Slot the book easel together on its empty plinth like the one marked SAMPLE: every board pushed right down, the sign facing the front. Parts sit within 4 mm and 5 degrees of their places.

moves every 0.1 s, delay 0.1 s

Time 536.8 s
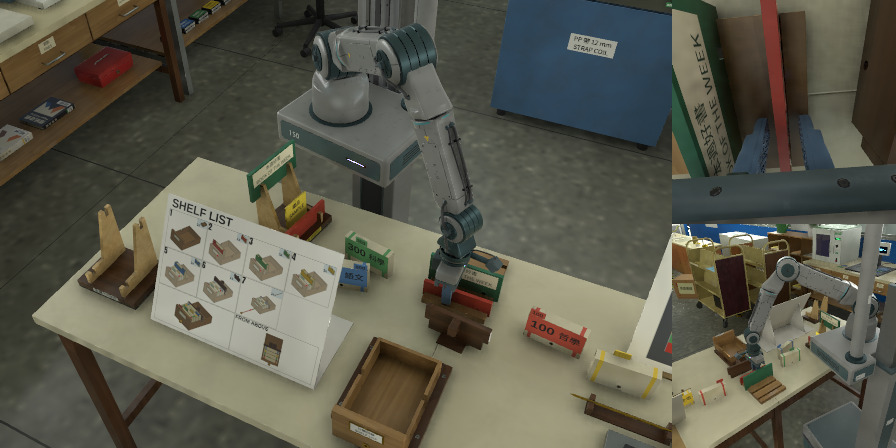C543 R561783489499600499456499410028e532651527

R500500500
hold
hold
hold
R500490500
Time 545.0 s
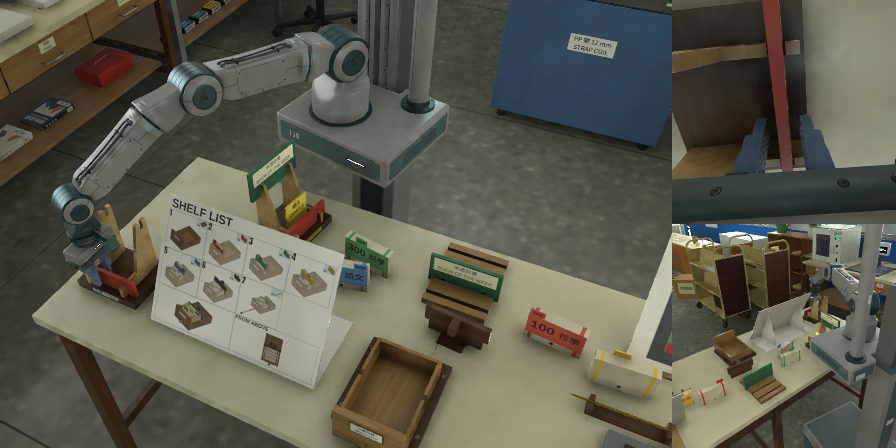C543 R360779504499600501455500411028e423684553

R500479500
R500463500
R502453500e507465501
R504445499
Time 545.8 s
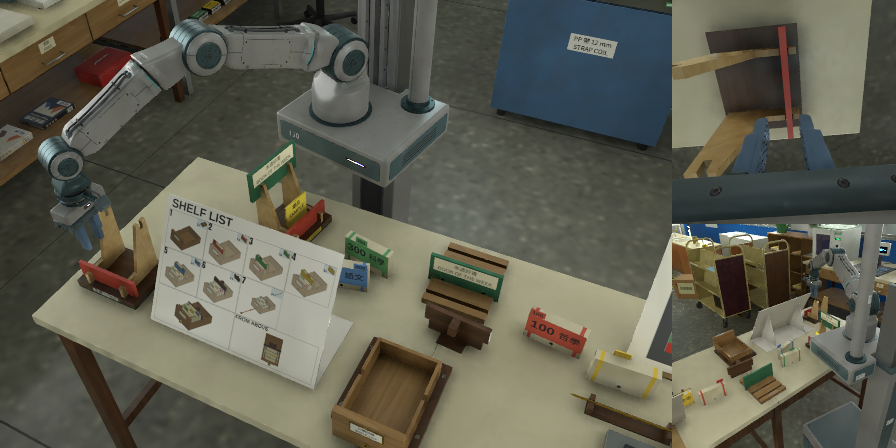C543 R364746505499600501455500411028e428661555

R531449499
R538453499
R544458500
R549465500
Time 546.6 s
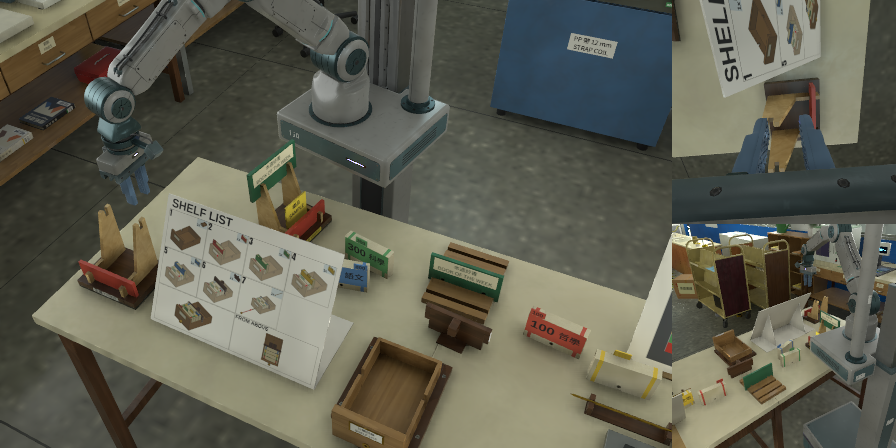C543 R398715504499600500455500411028e452625563

R560491500
R561496500
R561498501
R560501501
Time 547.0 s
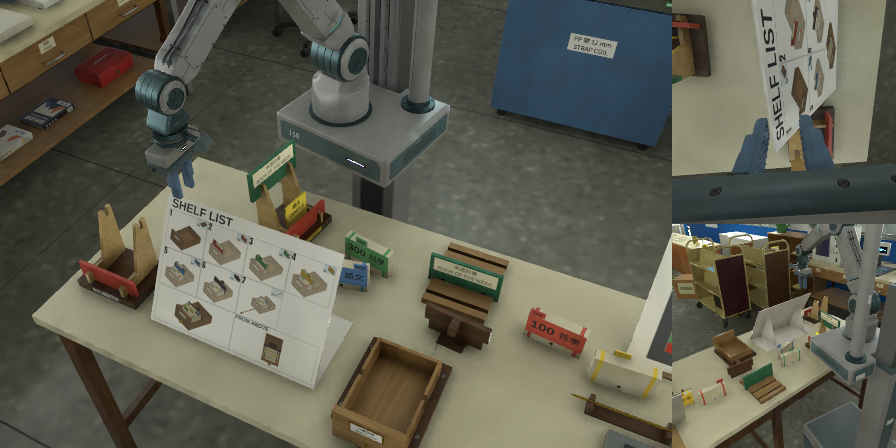C543 R420712504499600500455500411028e465615567

R560503501
R560506500
R560507500
R560509501501499499500
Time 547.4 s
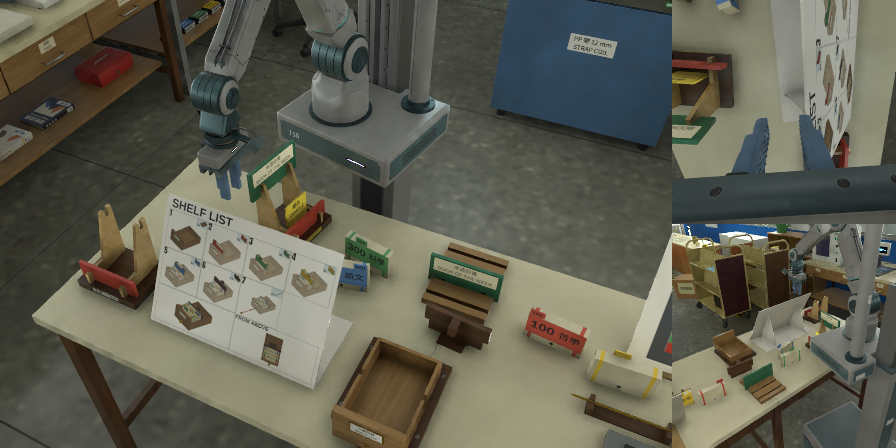C543 R447714504499600500455500411028e477609570

R560510501
R560511500
R559512500500500500500
R559512500
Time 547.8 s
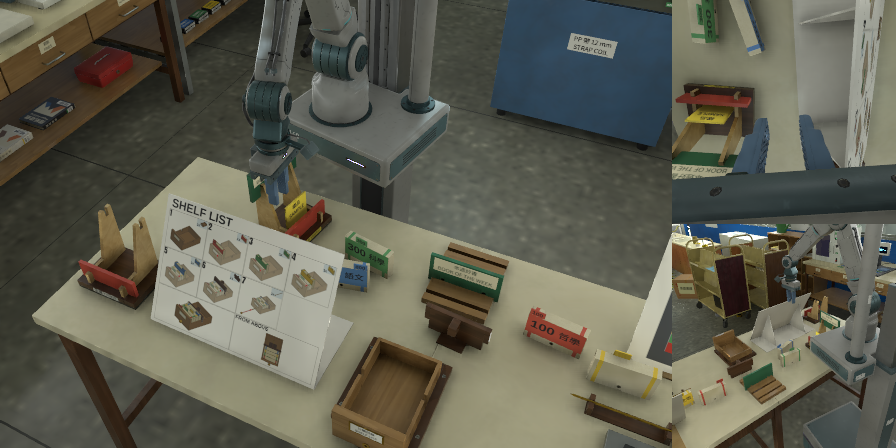C543 R471718503500600500456500410028e485607571

R559513501
R559513501
R559514501e521503490
R559515501
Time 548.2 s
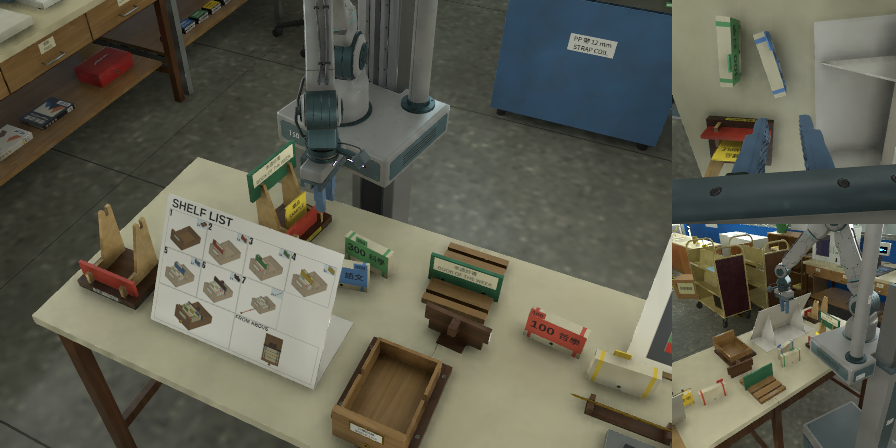C543 R494724503499600500456500410028e492607569

R559515501
R558516501
R557517500
R557518500
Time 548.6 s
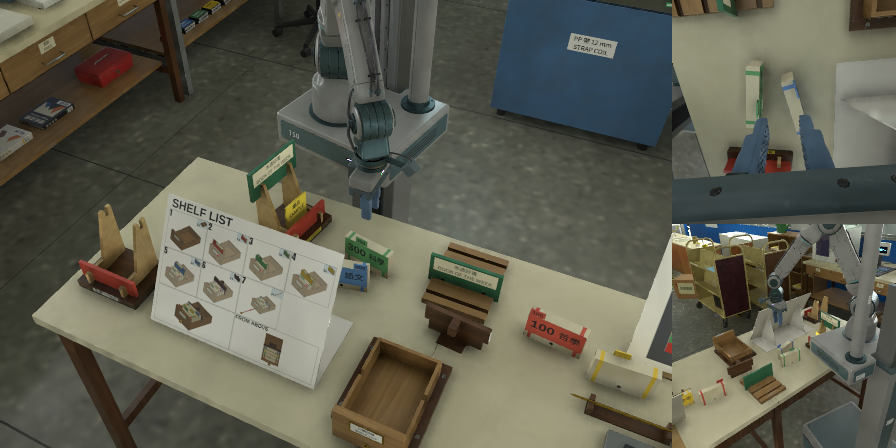C543 R515729503499600500456500410028e500609563

R557519500
R557521501
R556524501
R554528501
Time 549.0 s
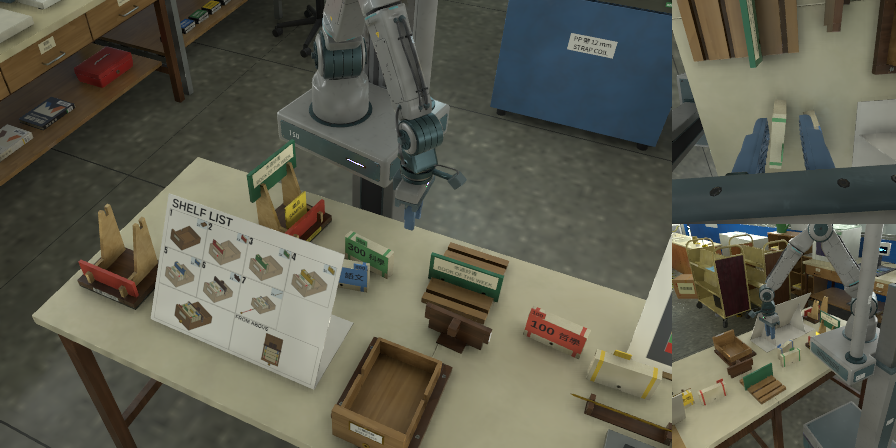C543 R541738503499600500456500410028e511614555

R550531501
R540536501
R530538501
R515534501
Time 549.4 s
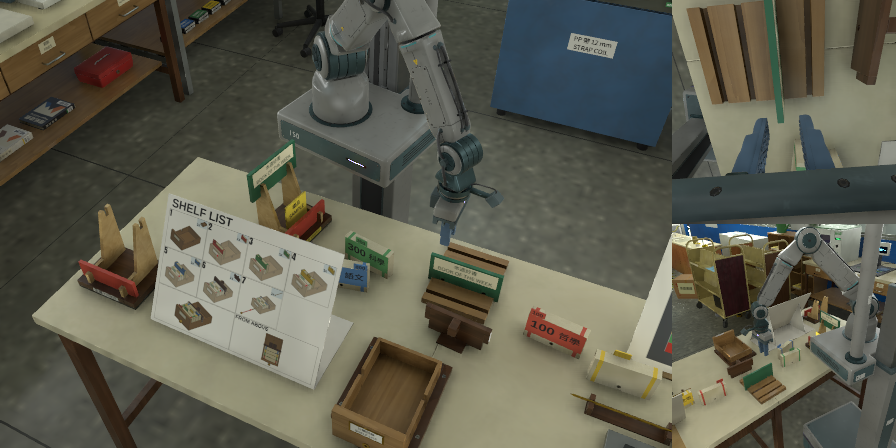C543 R558749503500600500456500410028e524624546

R505525500
R500513500
hold
R500500500
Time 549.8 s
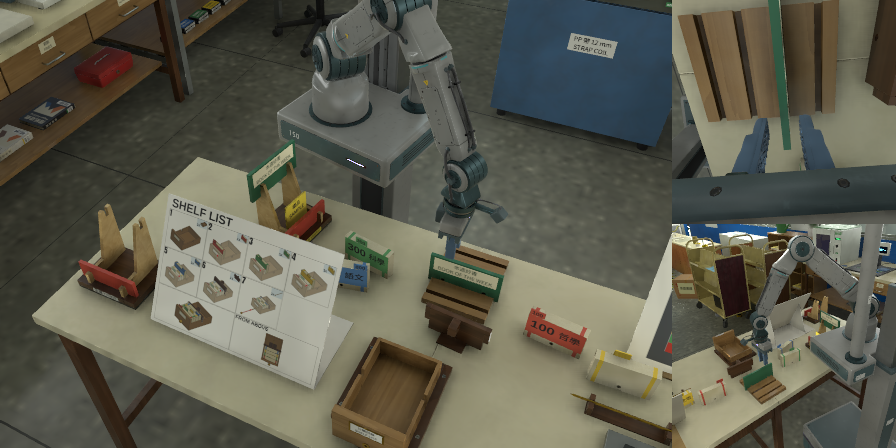C543 R562760503500600500456500410028e530631541

hold
hold
R502508499
R505517498500501500500
R507529497
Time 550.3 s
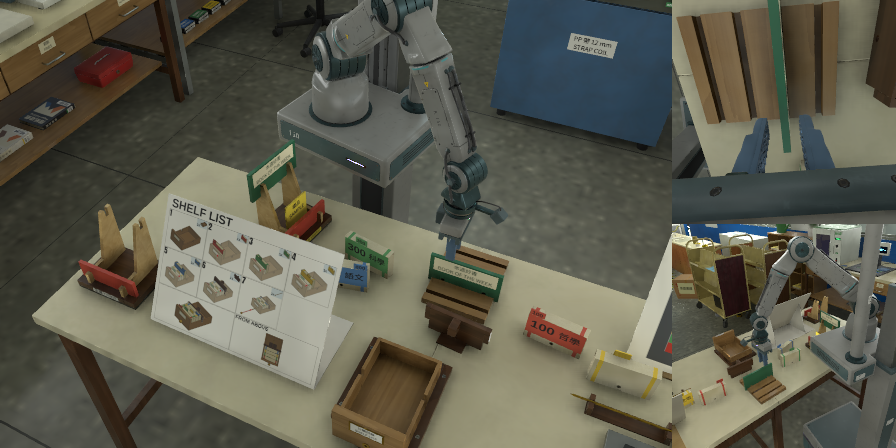C543 R563762502500600500456500410028e530631541

R507534496
R504532498
R502523499
R500512500
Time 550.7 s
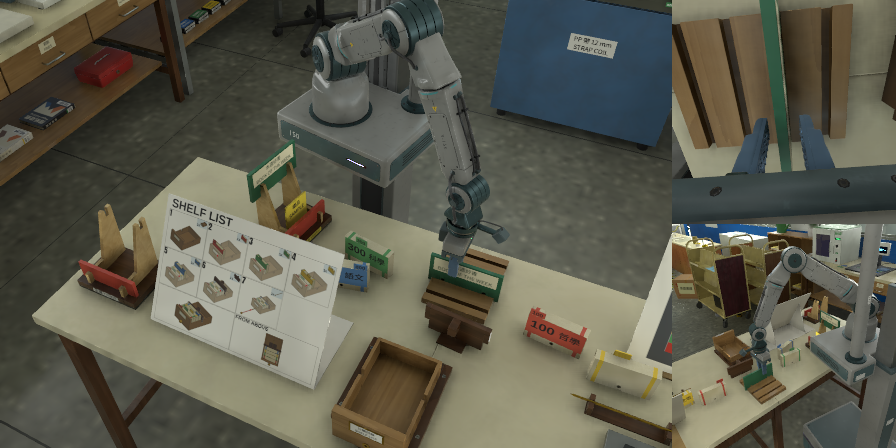C543 R565775501500600500455500411028e535640535

hold
R500500500
R500499500499500500472
hold
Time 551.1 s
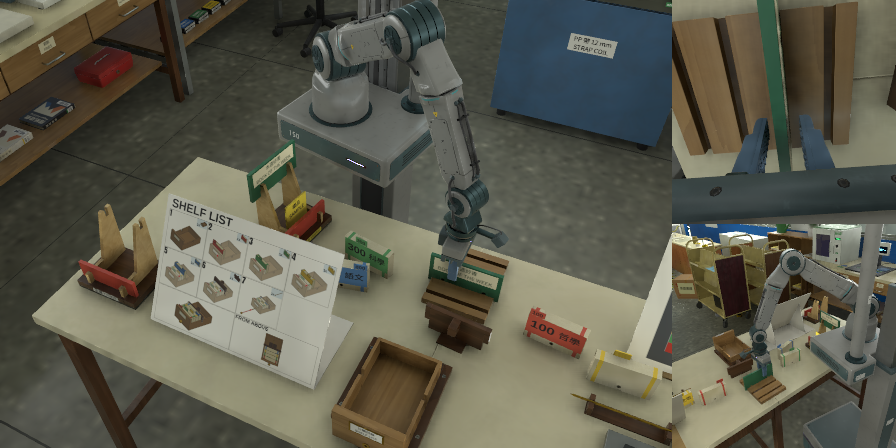C543 R565777501500600500455500411024e536643534

R500500500500500500500
hold
hold
hold
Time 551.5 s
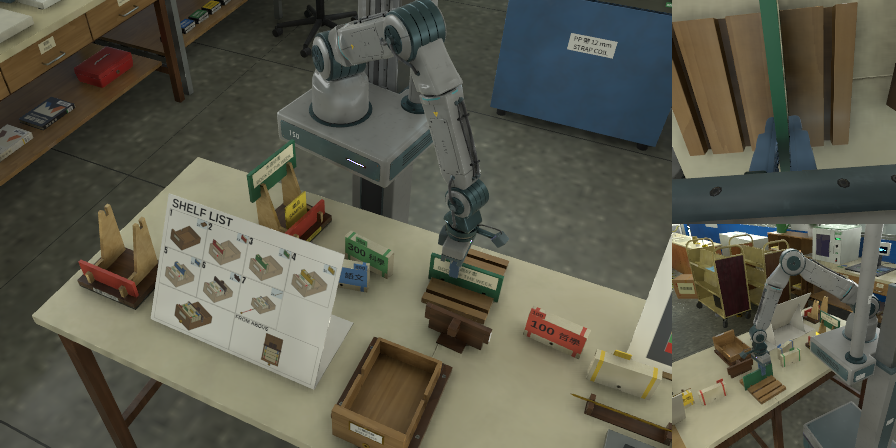C543 R565777501500600499455499411009e536643534

R500490501
R500479501
R500465500
R499455500
R499446500
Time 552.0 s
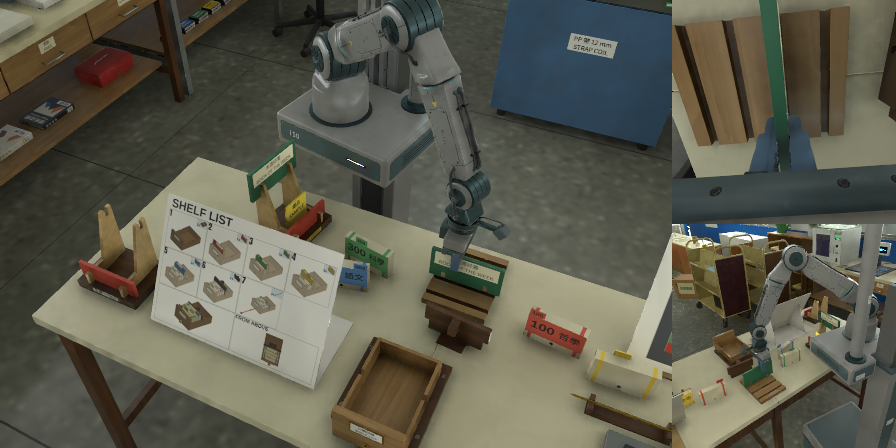C543 R565769501500600499455499411009e534637537

R496443500
R485446502
R471452503e474468527
R459460504
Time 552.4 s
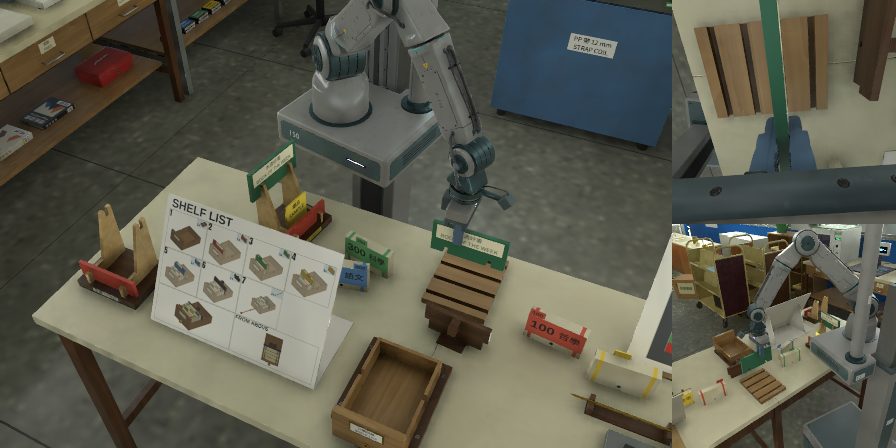C543 R564750501500600499455499411009e526624547

R453467505
R448473505
R446477505
R445479506
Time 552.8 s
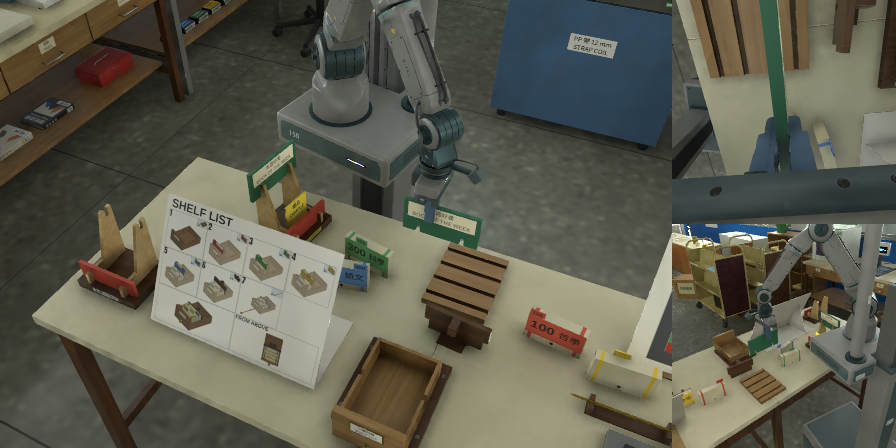C543 R545734504500600499455499411009e514613557

R444481506
R444482506500499500500
R443484505
R443485505
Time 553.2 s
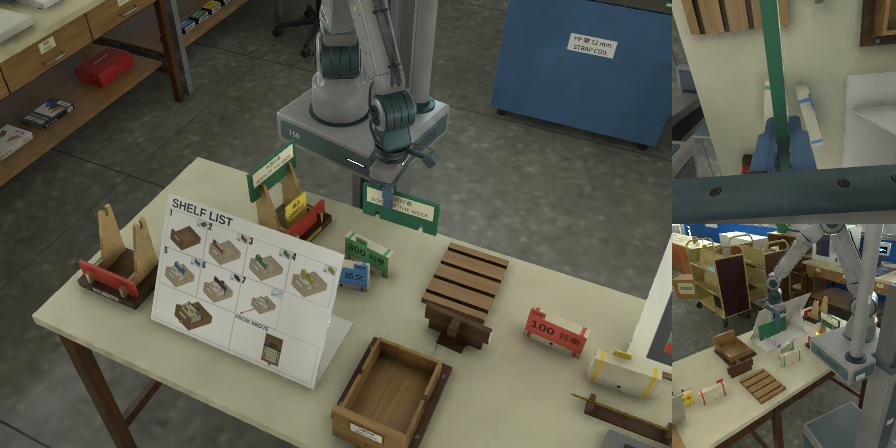C543 R523726507500600500455500411009e503607567

R443486505
R443487506
R442487506
R442487506
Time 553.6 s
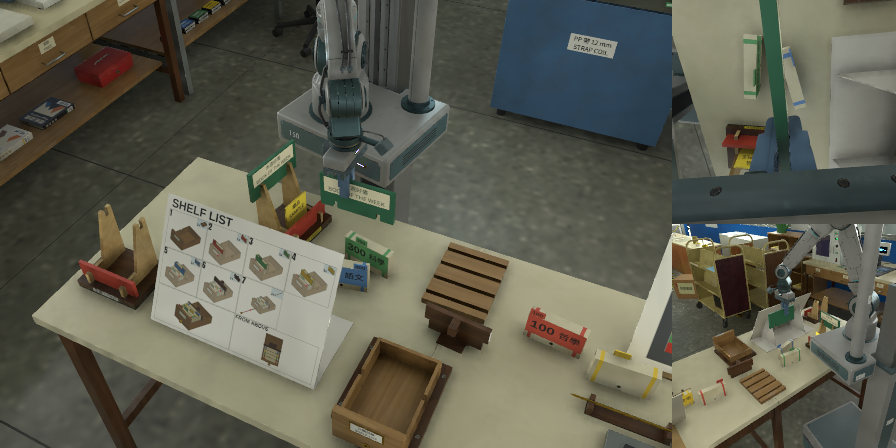C543 R500720509500600500456500410009e496604575

R442487506
R442487505
R443486505
R443487506
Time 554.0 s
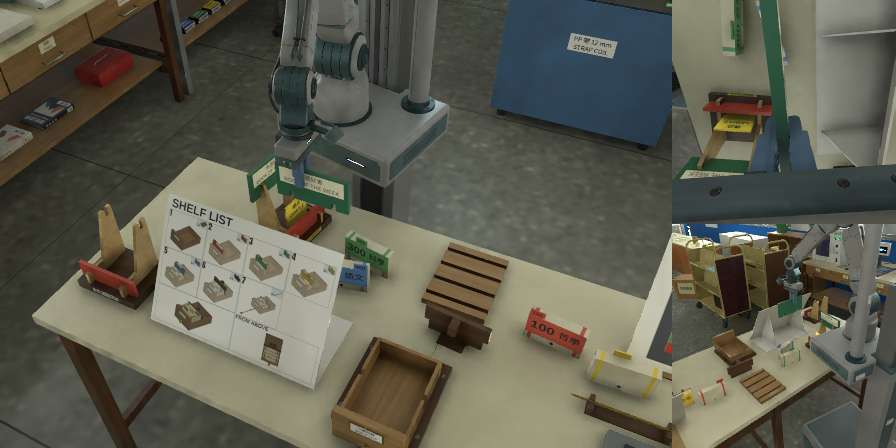C543 R477715512500600500456500410009e491603579

R443487506
R442487506
R442487505
R442487506
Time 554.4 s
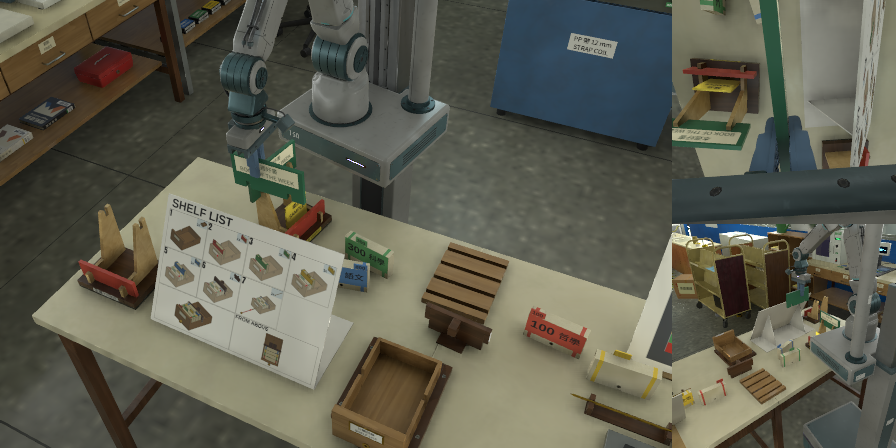C543 R454710515500600500456500410009e485603580

R442488506e484505494
R442487506e483507493
R443488506499500500500e480508492
R442489506
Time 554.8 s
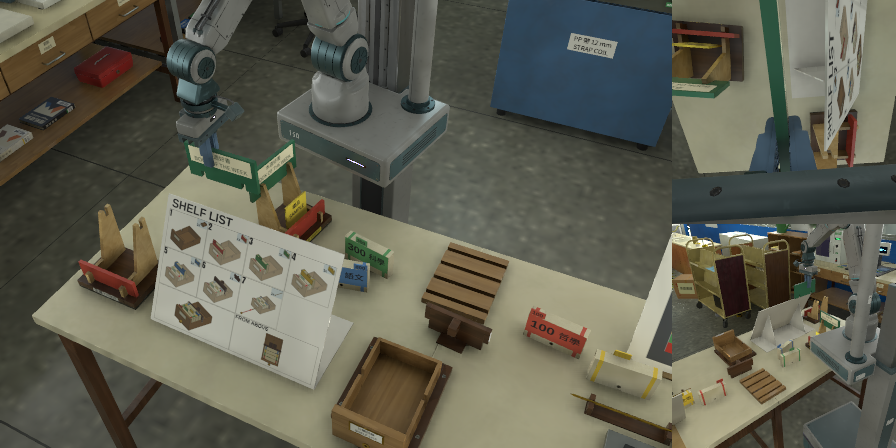C543 R431704518500600500456500410009e478606578

R442491506
R442494506
R442496506
R441501506
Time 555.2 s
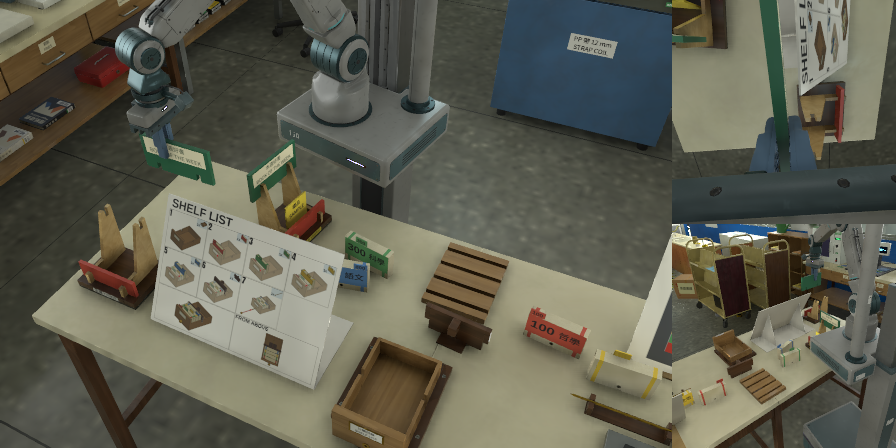C543 R408700520501600500456500410009e468610575

R441506506
R444515506
R448523506
R456534505
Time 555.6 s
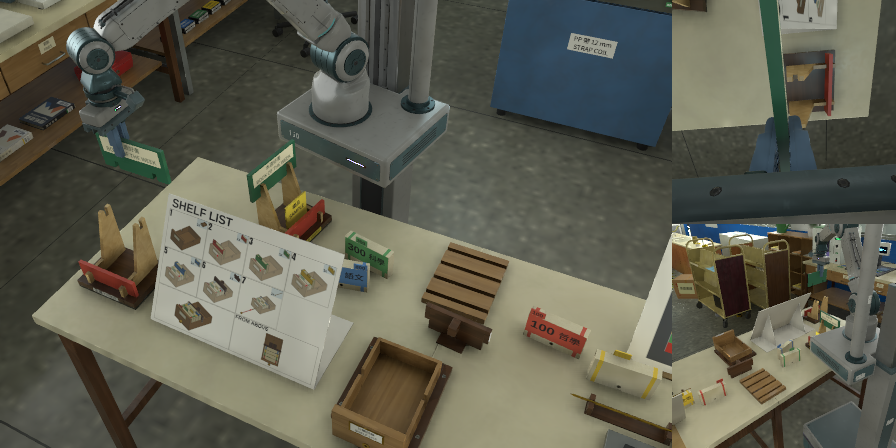C543 R384702523501600500456500410009e453620571

R465543504
R479548503
R490547501
R497537500
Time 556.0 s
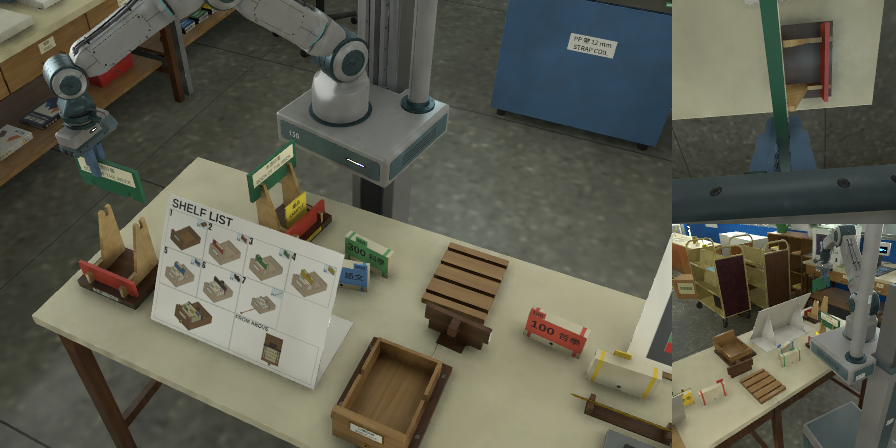C543 R370718525501600500456501410009e440632567

R499526500
R500513501
hold
hold
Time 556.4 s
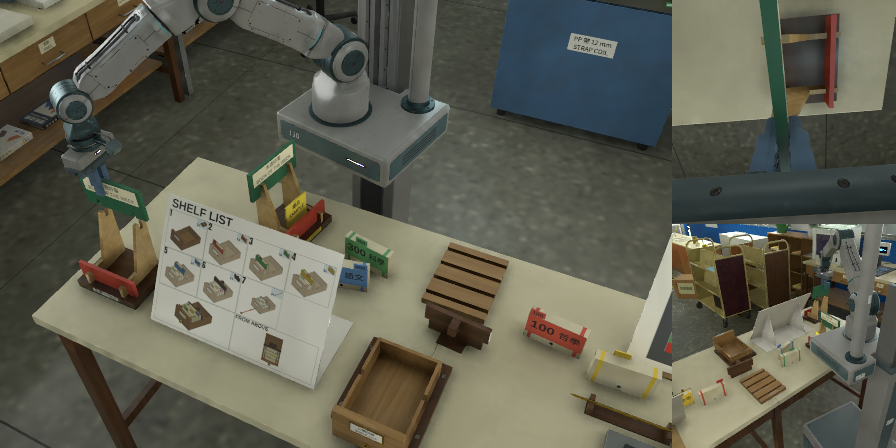C543 R368730525500600500456500410009e437636566

hold
hold
R501504501
R501510502
R501514502499501500500
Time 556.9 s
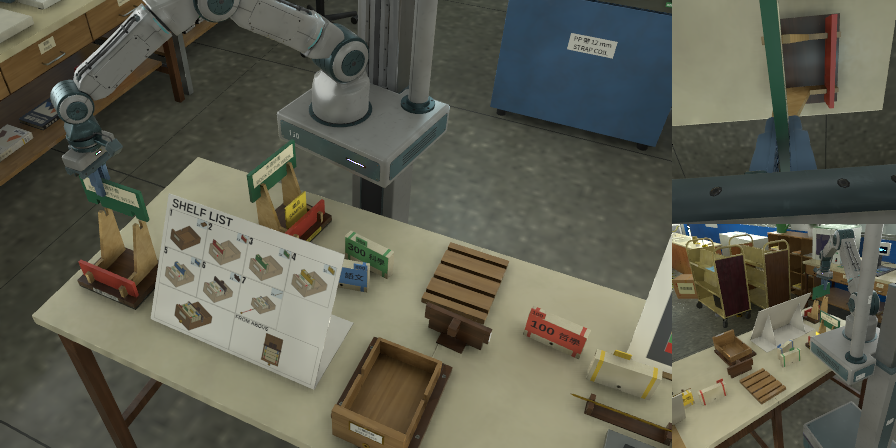C543 R369731525500600500456500410009e437636566

R501514500
R501513500
R501513500
R500513500e499506494
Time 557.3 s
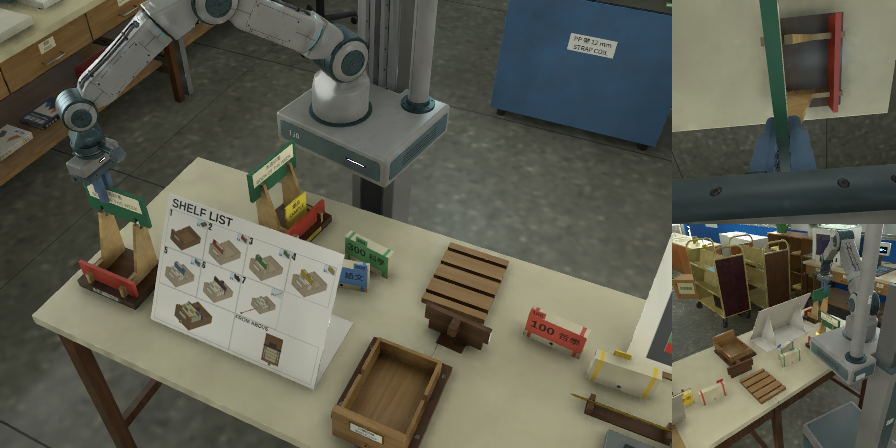C543 R369736526500600499455499411009e436638566

R500513500e499506494
R500513500
R500513500
R500508500
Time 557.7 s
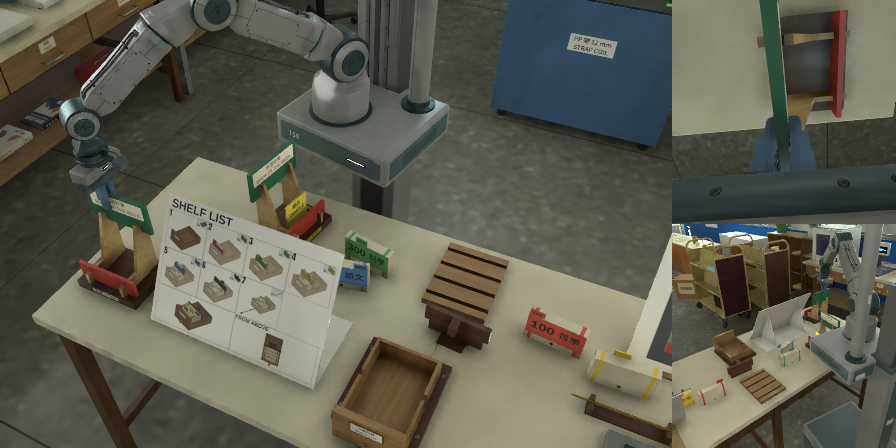C543 R369742525500600499455499411009e435640564

hold
hold
R500502500
R500504500
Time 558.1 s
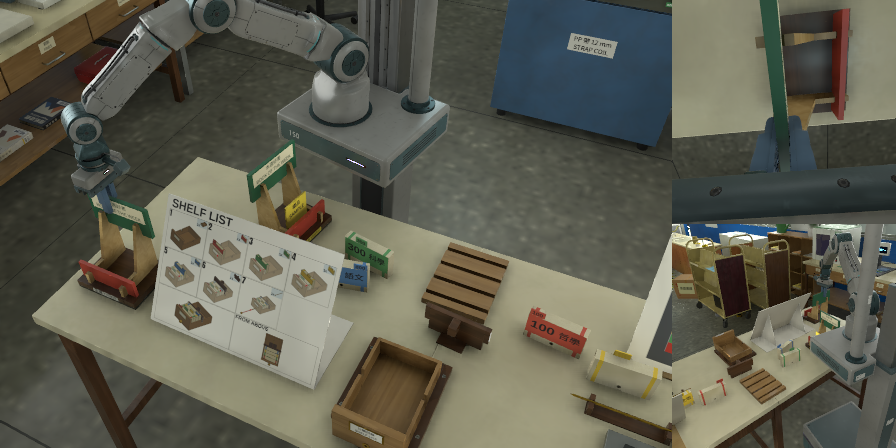C543 R369744526500600499455499411009e434641563

hold
hold
R500504500500500499520
hold
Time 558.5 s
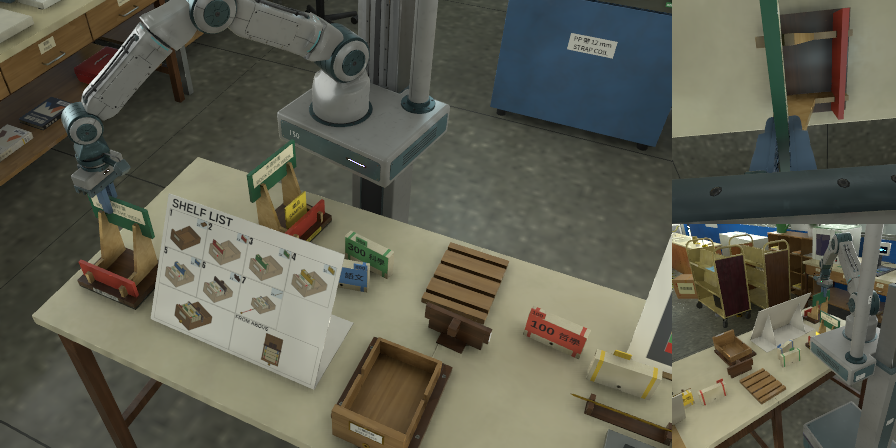C543 R369744526499600499455499411009e434641563

hold
hold
R501495500
R500488500
